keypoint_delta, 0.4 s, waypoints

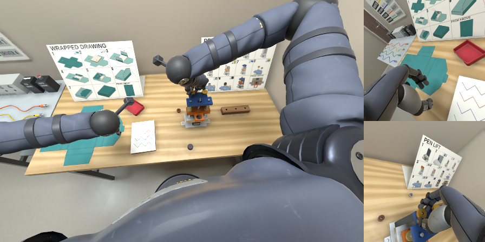R 45 431 390, 1 100 3, 60 -3 80, 16, tips 13 30 124, 25 60 126, 6 62 125, -10 42 57, -22 41 51. L -290 510 240, 0 100 0, 85 0 -53, 30, tips 15 -24 124, 24 -70 125, 6 -69 125, -10 -40 67, -21 -39 60. Base. Head -21 61. Camera 642, 0 87 49, 100 0 0

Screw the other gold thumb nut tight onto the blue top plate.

R498500504507500521505500466t505523492i497488496m500491496r500501499l500500500 L500500500505501498497501503t501501500i500500500m499500500r500500500l500500500 B500500500 E500500
